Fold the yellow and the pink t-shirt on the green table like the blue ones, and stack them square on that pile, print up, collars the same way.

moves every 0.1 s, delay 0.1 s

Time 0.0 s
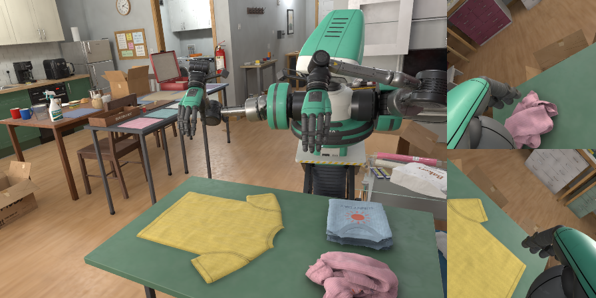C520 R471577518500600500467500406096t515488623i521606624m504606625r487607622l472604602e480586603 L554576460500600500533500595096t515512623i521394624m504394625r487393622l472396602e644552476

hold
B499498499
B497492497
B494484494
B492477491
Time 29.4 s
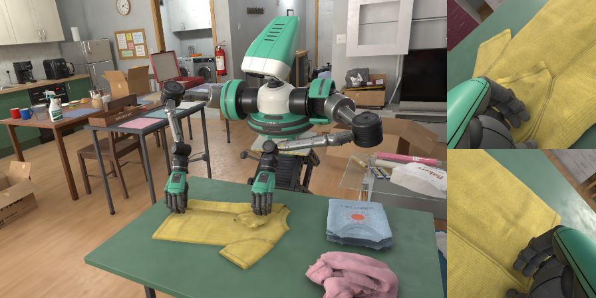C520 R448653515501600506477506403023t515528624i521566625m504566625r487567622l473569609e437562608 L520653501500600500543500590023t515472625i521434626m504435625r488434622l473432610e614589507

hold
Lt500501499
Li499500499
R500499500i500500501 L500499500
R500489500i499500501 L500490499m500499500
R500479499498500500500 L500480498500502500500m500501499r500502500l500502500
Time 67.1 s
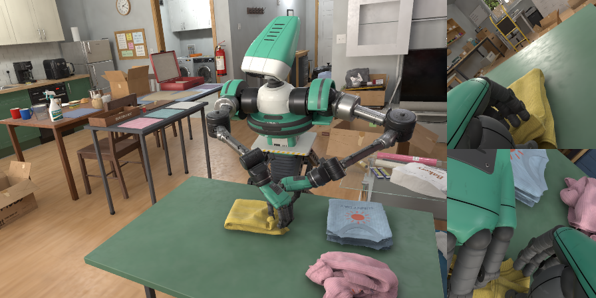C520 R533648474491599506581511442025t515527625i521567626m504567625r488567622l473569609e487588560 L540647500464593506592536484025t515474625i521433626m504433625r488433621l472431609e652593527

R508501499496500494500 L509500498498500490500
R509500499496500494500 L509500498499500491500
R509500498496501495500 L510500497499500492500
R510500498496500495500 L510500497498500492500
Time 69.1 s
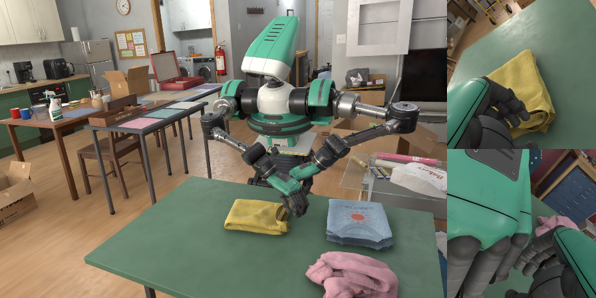C520 R545638470511599492580486442025t515527625i521567626m504567625r488567622l473569609e482589561 L553637496490599502598510483025t515474625i521433626m504433625r488433621l472431609e654587528

hold
hold
R490497504501504501500t500496500i500504500m500505500r500505500l500505500 L500498500t500505500i500495500m500495500r500495500l500495500
R478495508502509501500t500491500i500509500m500509500r500509500l500509500e474488508 L500496500499501499500t500509500i500491500m500491500r500491500l500491500
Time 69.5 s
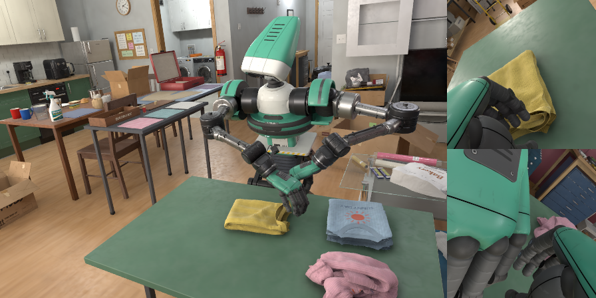C520 R544637471510599492579487440026t515526625i521567626m504568625r488568622l473570609e480588562 L553637496490599502598510483027t515474625i521432626m504432625r488432621l472430609e654587528

R467493513503513502500 L498494501499501498500t500508500
R461492515503515502500 L497494501499501497500
R461491516503516502500 L498494501500501497500
R464493515503517503500 L498494501500502497500
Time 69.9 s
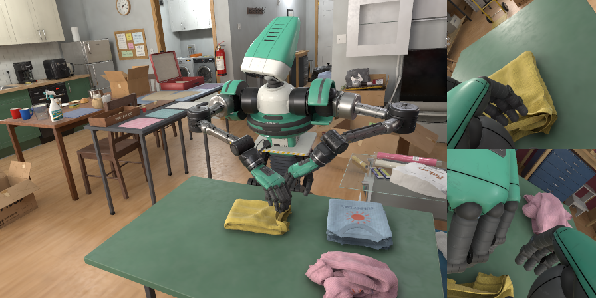C520 R528634477506600494565491424043t515518625i521576626m504576625r488576622l473578609e465580569 L552635497493600501598507481043t515482625i521424626m504424625r487424621l472422609e653587526

R468495514504517503500e478478516 L498495501499502497500
R471497513504516502500 L497496500499502498500e495497495
R474498513503516502500 L496498500500503498500
R476499514503517501500 L495498498499504498500
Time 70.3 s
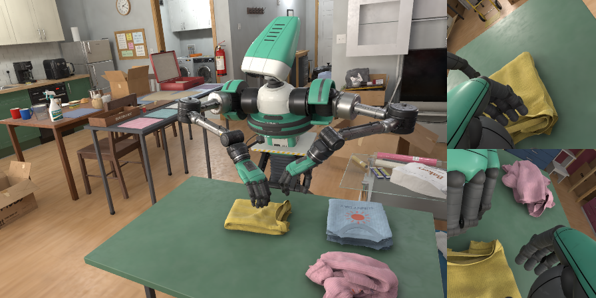C520 R515632483502600497545496411043t515518625i521576626m504576625r488576622l473578609e457572575 L551633496497600501597503478043t515482625i521424626m504424625r487424621l472422609e651586524

R478500515503517500500 L493499497499505498500
R480500516503517500500 L491498495499505498500
R481499517503517501500 L490498493500506498500
R482500518503517501500 L490498491499506498500
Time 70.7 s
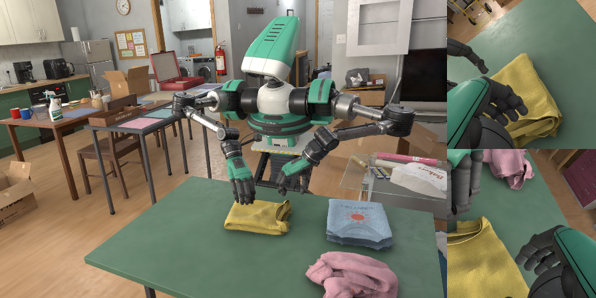C520 R506632490501600500521500402043t515518625i521576626m504576625r488576622l473578609e451568581 L548633494500600500595500470043t515482625i521424626m504424625r487424621l472422609e645588520

R484500518503517501500e493488511 L488499491499505498500
R486500518503517500500 L487499490499505498500
R488499517503517500500 L487499490499505497500
R489500516503517501500 L486499490499505497500
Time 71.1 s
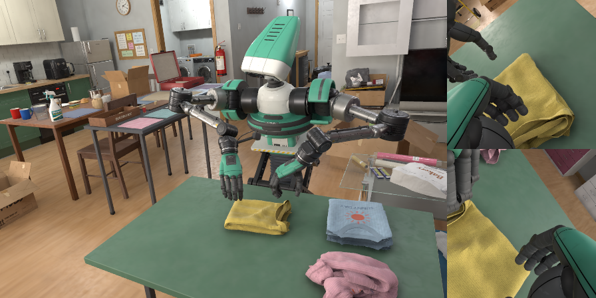C520 R500632498502600503495503400043t515518625i521576626m504576625r488576622l473578609e448564586 L543632490504600498593496463043t515482625i521424626m504424625r487424621l472422609e637589515

R491500515503517501500 L485499491499505498500
R494500514503517500500 L485500492499505498500
R496500512503517500500 L485500493499506498500
R497500511502517500500 L484499493499506499500
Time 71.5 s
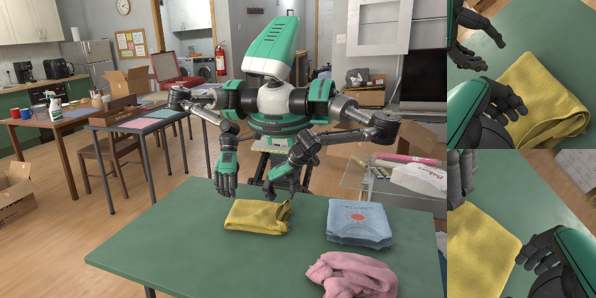C520 R497632504503600507470507405043t515518625i521576626m504576625r488576622l473578609e448563587 L536632486507600497589493456043t515482625i521424626m504424625r487424621l472422609e627590511

R498500511502517499500e503495498 L483500493499505499500
R499501512502517499500e503495498 L481501494498505498500
R499502512502516499500e504495497 L479502495498506498500
R499502512502516499500e503498497 L478502495499506499500
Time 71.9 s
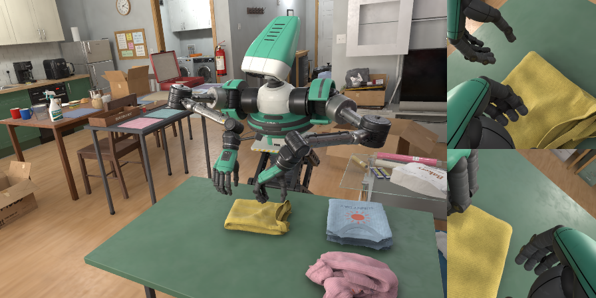C520 R497633508506600508448510415043t515518625i521576626m504576625r488576622l473578609e449561586 L528633484509599494585490448043t515482625i521424626m504424625r487424621l472422609e617590508

R499502511502517499500 L477503495499505498500
R500503510502517499500 L476503495499505498500
R500504508503517499500 L476503497498506499500
R500504507503517499500 L475504499498506499500
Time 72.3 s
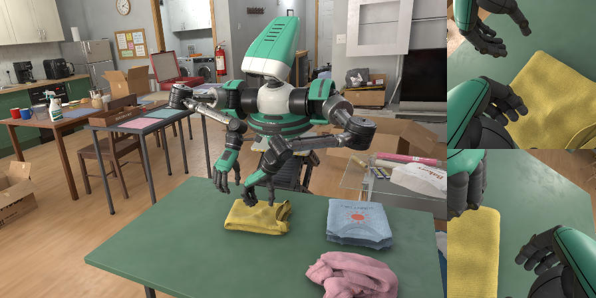C520 R496634513510599508428513432043t515518625i521576626m504576625r488576622l473578609e450562584 L518634482511599492580487442043t515482625i521424626m504424625r487424621l472422609e604591506

R500504505502517499500 L475505500499506498500
R500506503502517499500 L474506501499506498500e468495502
R501509501502516498500 L472508502498505499500
R503511499501516498500e508506490 L471510504498505499500
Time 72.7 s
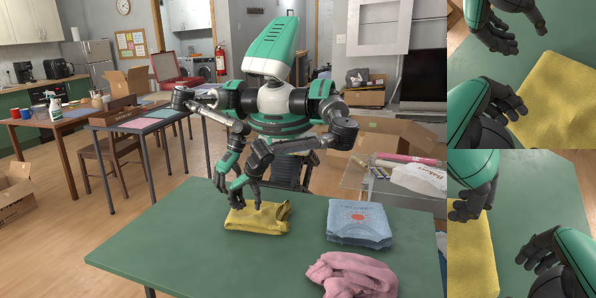C520 R497637514515599508414517452043t515518625i521576626m504576625r488576622l473578609e453564581 L507637482513599490575484435043t515482625i521424626m504424625r487424621l472422609e590589507

R506515498501517498500e511508487 L469515507498506498500
R507517496501516498500e512508487 L468517507497506498500
R506514496501512498500e510509489 L474514506498504499500
R504509498501508499500 L483509505499503500500
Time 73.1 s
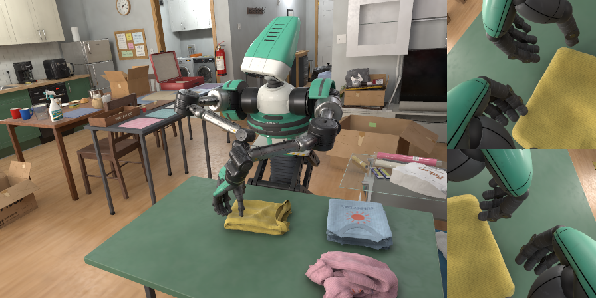C520 R499643512519598506406520472043t515518625i521576626m504576625r488576622l473578609e457567576 L494643484514598486569480430043t515482625i521424626m504424625r487424621l472422609e574590512

R503505499500504499500 L493505503499501500500
L498501501499500500500
R501499500500500500500
R500499501 L500499500
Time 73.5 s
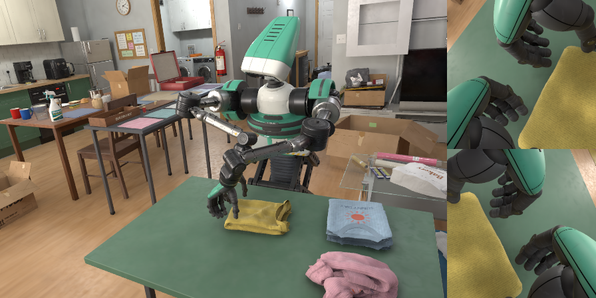C520 R500645512520598505405521476043t515518625i521576626m504576625r488576622l473578609e458568575 L492645485514598485568479430043t515482625i521424626m504424625r487424621l472422609e571590513

hold
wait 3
R499502499 L500502500
R498505499 L499505501
R498507499 L498507501
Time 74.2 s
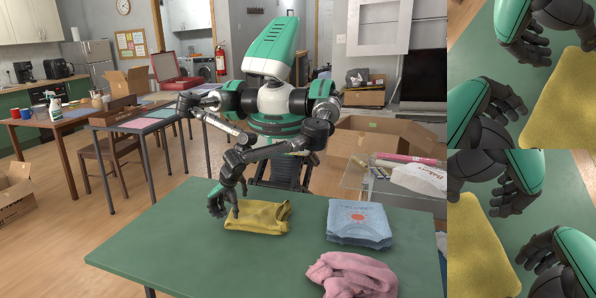C520 R500645512520598505405521476043t515518625i521576626m504576625r488576622l473578609e458569575 L492645485514598485568479430043t515482625i521424626m504424625r487424621l472422609e571591513

R498508499 L498508501
R498509500 L499508501
R499510500 L500509500
R500510500 L500509500
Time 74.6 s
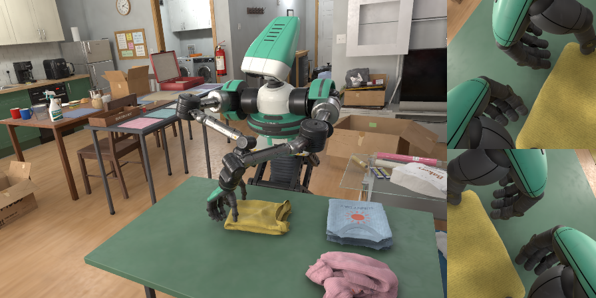C520 R499649512520598505405521476043t515518625i521576626m504576625r488576622l473578609e458571575 L492649485514598485568479430043t515482625i521424626m504424625r487424621l472422609e570592514

R501510500 L500508501
R500507500 L500506501
R500505501 L500504500
L500502500
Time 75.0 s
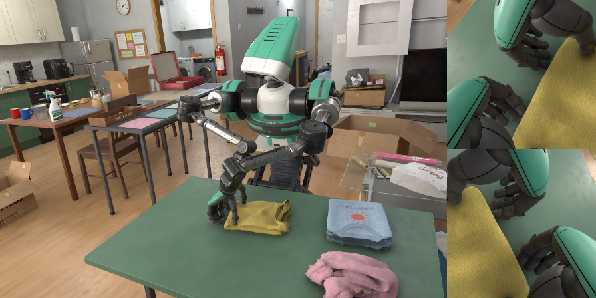C520 R499652511520598505405521476043t515518625i521575626m504576625r488576622l473578609e458573574 L491652485514598485568479430043t515482625i521425625m504424625r487424621l472422609e570594514

Ri500501500
Rt500500499
hold
Rt500505500i500498500m500497500r500497500l500496500 Lt500495500i500502500m500503500r500502500l500503500
R501502501501500498500i500495500m500495500r500495500l500494500 L501502499499500498500t500493500i500505500m500505500r500505500l500505500
R502502501501500496500m500495500r500495500l500494500 L502502498498500497500m500505500l500505500
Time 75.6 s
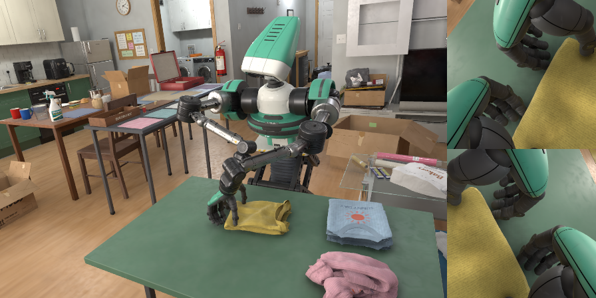C520 R499653512520598505405520476040t515519624i521575625m504574625r488575622l473576609e458573574 L491652485514598485568479430040t515481625i521426625m504426625r488424621l472423609e569594515

R503502501501500496500t500505500i500496500m500495500r500495500l500494500 L503501498497500497500t500494500i500505500m500505500r500505500l500505500
R503502501502500496500t500505500i500496500m500495500r500495500l500495500 L503501497496500497500t500495500i500504500m500505500r500505500l500505500
R504502501502500495500t500505500i500496500m500495500r500495500l500495500 L503501497497500497500t500495500i500504500m500505500l500505500
R504502501502500495500t500505500m500495500r500495500l500495500 L502501498497500497500t500494500i500504500m500505500r500505500l500505500
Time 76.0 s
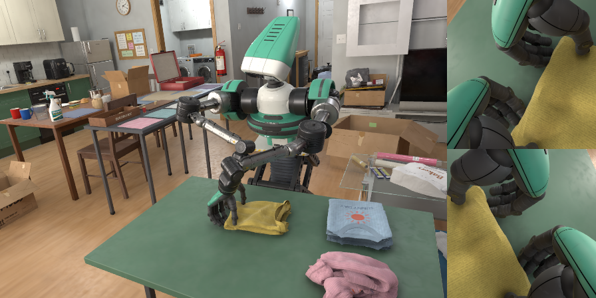C520 R500653512525597506406526477028t516525625i521568625m504568625r488568622l472568609e457574575 L492652485518596481567474431027t515474625i521432625m504432625r488431621l472430609e569593515

R503502500501500496500t499505500i500496501m500495500r500495500l500496500 L502501498497500497500t500494499i500504500m500505500r500505500l500505500
R503501500501500496500t499505500m500495500r500495500l500496500 L502501498497500497500t500494499i500504500m500505500l500505500
R503501501502500496500t500505500i500496501m500495500r500495500l500496500 L503501498497500497500t500494499i500505500m500505500r500505500l500505500
R503502501502500496500t500506500i500494500m500495500r500495500l500496500 L503501497497500497500t500495500i500505500m500506500r500505500l500505500
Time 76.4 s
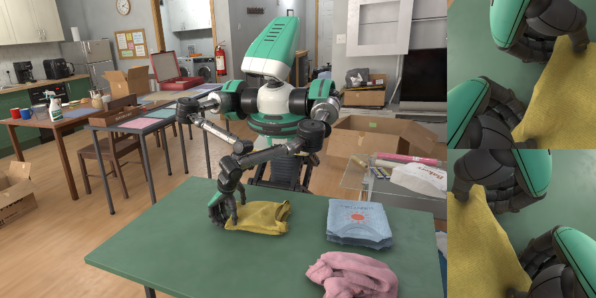C520 R501653512531595507408532477018t515530625i521564626m504562626r488562622l472563609e456575576 L493652484522595477566468432018t515470625i521436625m504437626r488436621l472436609e568592515

R503502501501500496500t500506500i500493500m500494500r500495500l500496500 L503501497497500497500i500505500m500506500l500505500
R503502501501500496500t500507499i500493499m500494499r500495500l500496500e498500502 L502501498497500497500t500495500i500506500m500506500r500505500l501505500
R503501501501500497500t500507499i500492499m500494499r500495500l500496500e499499501 Lt499493500i500506500m500507499r500505500l501505500
R502501501t499508499i500492499m500494499r500495500l500496500e500499500 Lt499492499i500507499m500508498r500505500l500505500
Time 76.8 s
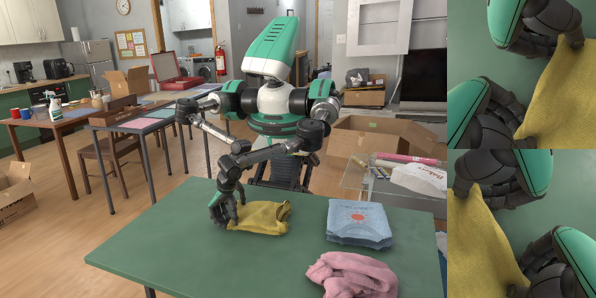C520 R502653512536593508410537478008t516534625i521559626m504556626r488556622l472558609e455575577 L494652483526593474565463433012t516468625i521440626m504442627r488442622l472442609e568591515

Rt499503499i500495499r500494500l500495500 Lt499497499i500508499m500508499r500505500l500505500
Ri500498499m500494499r500494500l500495500 Li500504499m500508499r500505500l500505500
Rm500493499r500495500l501495500 Lt500487497i499506498m501504498r500506500
Rm500493499l501496500 Lt500479494i499509496m501504496
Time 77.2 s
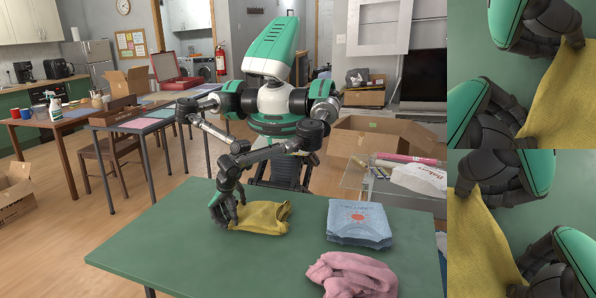C520 R502653512536593508410537478007t516533625i522557626m504553626r488549622l472552609e455575577 L494652483526593473564463433009t516469626i522443626m503447627r487449622l472448609e568591515

Rt500511497i499493498m500498498 Lt501474492i499511496m501505496
Rt500518495i499490497m501497497
Rt501523492i499487495m501495496
hold
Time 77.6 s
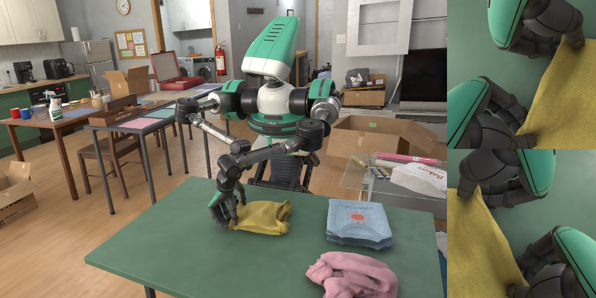C520 R502653512536593509410537478005t516535625i521556626m504553626r488547622l473549609e455575577 L494652483526593473565463433006t517465625i522443626m504445626r487452622l472450609e568591515

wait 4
R500500501 L500500499
R502495501 L502496499
R503490500500499501500 L503490499500500501500
R505484500500499502500 L505484498501500502500l500501500
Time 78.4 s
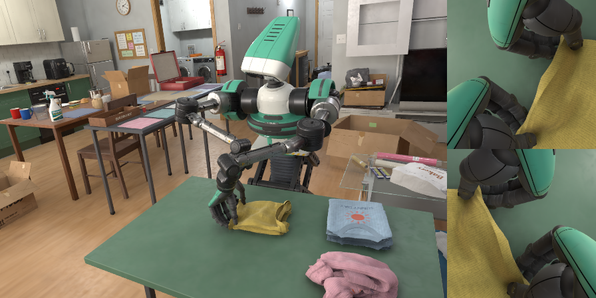C520 R503651512536593509410537477004t516536625i522556626m504553626r488547622l473549609e455574576 L495650483526593474565463433005t517464625i522442626m504445626r487452622l472450609e569591514

R507479499500500502500 L507480497502500502500i499513495
R509478499499500503500 L508478497502500502500e512489494
R509479499499500503500 L509478497502500502500
R510479498499500503500 L510478496502500503500
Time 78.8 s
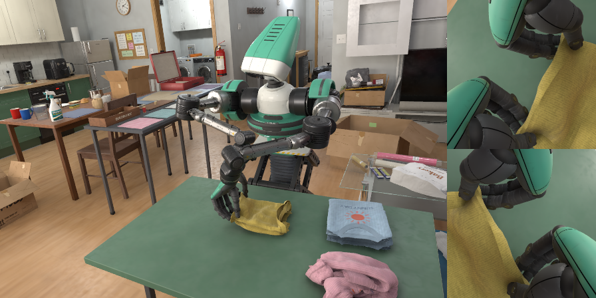C520 R506642511532594508408533477004t516536625i522556626m504553626r488547622l473549609e457570575 L498642482523594476565467432005t517464625i522443626m504445626r487452622l472450609e574587511

R511481498500500503500 L511479496503500503500
R509485498500500503500 L509483496
R506490499 L506489497
R503495500 L503494499
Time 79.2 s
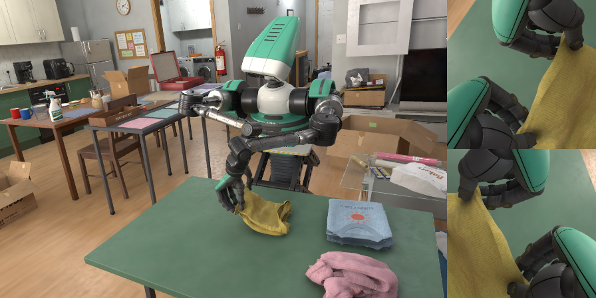C520 R509636510528596507407529477004t516536625i522556626m504553626r488547622l473549609e461567573 L501635481521595479566470431005t517464625i522443626m504445626r487452622l472451609e578585510

hold
hold
hold
hold
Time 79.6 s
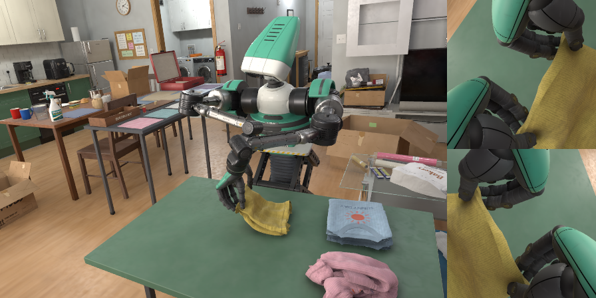C520 R510635510529596507407530477004t516536625i522556626m504553626r488547622l473549609e461567573 L501635481521595479566470431005t517464625i522443626m504445626r487452622l472451609e579585509

hold
hold
L500499499
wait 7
R504493500499500502500 L504492498501500502500
R508486498499500503500e510490495 L508485497502500503500
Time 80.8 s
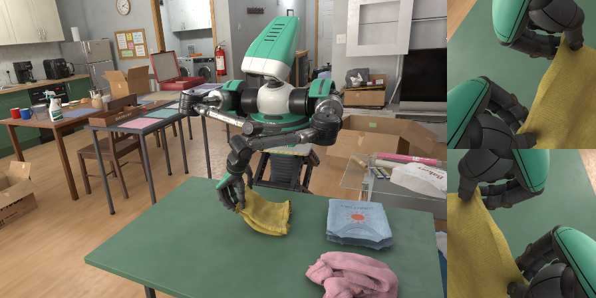C520 R510635510528596507407529477004t516536625i522556626m504553626r488547622l473549609e461566573 L502634481520596479566471431005t517464625i522443626m504445626r487452622l472451609e579585509

R513478497499500504500e514485494 L512478495503499503500
R515475496499500505500 L514473495504500503500
R515472496499500505500 L515471494504500504500
R514472497499500505500 L515471494504500504500
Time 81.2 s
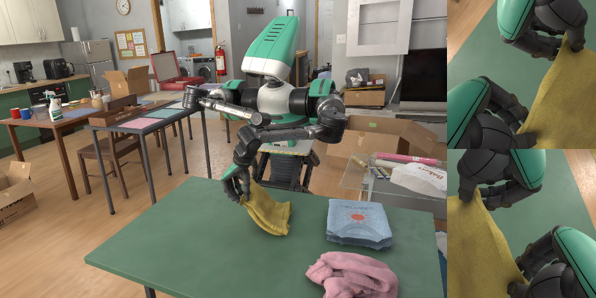C520 R515624508521598506405522476004t516536625i522556626m504553626r488547622l473549609e468560570 L507624479515598484568478430005t517464625i522443626m504445626r487452622l472451609e585582507

R513471496498499505500 L514470494504499504500
R513471496498498506500 L514469494504498504500
R512470496498498506500 L515469493504498504500e512488498
R511469496498497506500e518482499 L515468492504497505500e511487498
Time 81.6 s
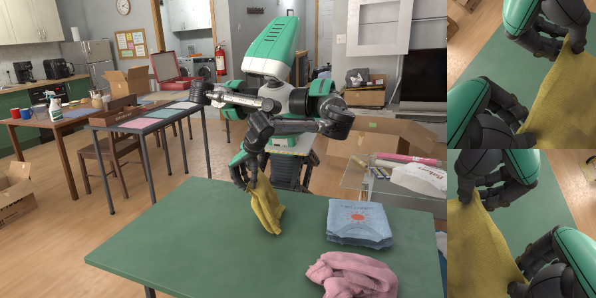C520 R520612506513599503404513474003t516536625i522556626m504554626r488547622l473549609e475554568 L513612477510599490570486430005t517464625i522442626m504445626r487452622l472451609e590579506

R509471496498496506500e516483500 L513469492505497505500e508489499
R506473495498496505500e513486501 L510472493504496504500
R501478495499494504500e506491502 L504477494503494503500
R496481496499492503500e499489506 L500480494502491502500
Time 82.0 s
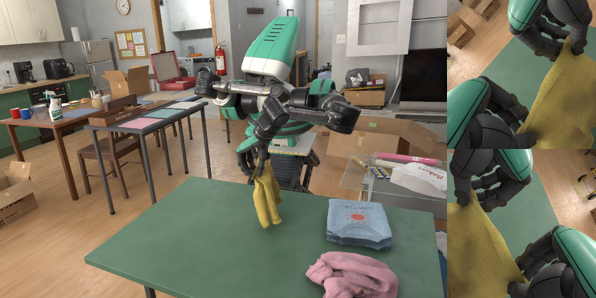C520 R523601504505600502406505468003t516537625i522556626m504554626r488547622l473549609e481548568 L517600474504600496575494434005t517463625i522442626m504445627r487452622l472451609e592574506

R490485496499490502500e491492508 L497483495501490502500
R486485496499489501500 L496484495501489502500
R483487496499489501500 L495486494501489501500
R480487495499489501500 L494487493501489501500
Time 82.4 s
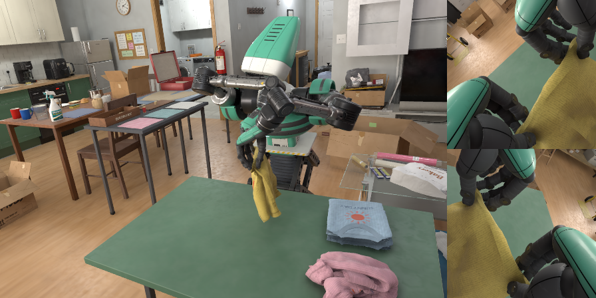C520 R517595502502600501411503454003t517537625i522556626m504554626r488547622l473549609e476545572 L515594472502600499585497447005t516463625i523442626m504445627r487452622l472451609e593572506

R479489495499488501500 L494489494500489501500
R478491495499488501500 L493491494500489502500
R478493495499489501500 L493492495500489501500
R479495494499489501500 L493494495501489501500
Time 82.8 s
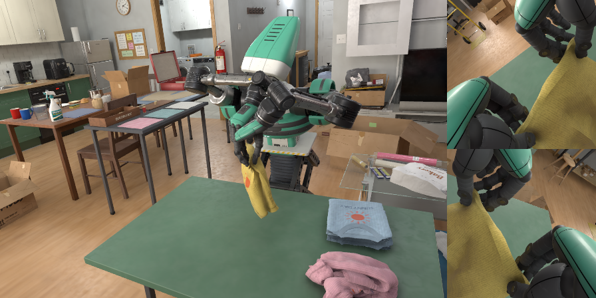C520 R508591500501600501420501440003t517537624i522556626m504554626r488547622l473549609e468545576 L512590469501600500592499461005t516463625i523442626m504445627r487452622l472451609e592570506

R479496494499489501500 L493496495500489501500
R480497494499489500500 L493497495500489501500
R480497493500489500500e484502512 L493497496500489500500
R479497493500489500500 L492497496500489500500
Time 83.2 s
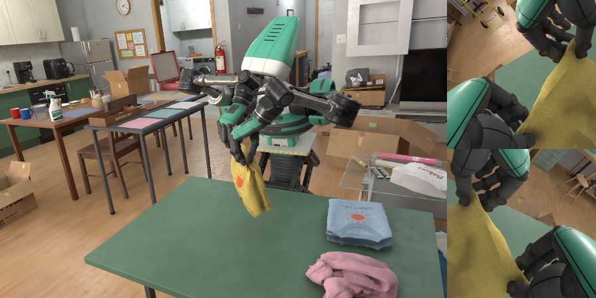C520 R500589497500600500431500427003t517537624i522556626m504554626r488547622l473549609e462546581 L509588467500600500597500477005t515463625i523442626m504445627r487452622l472451609e593570506

R478497493500489500500 L490497496499489500500
R478498493500489500500 L490497497499489500500
R477499492499489500500 L490497497500489500500
R477499492499489500500 L489498497500489500500
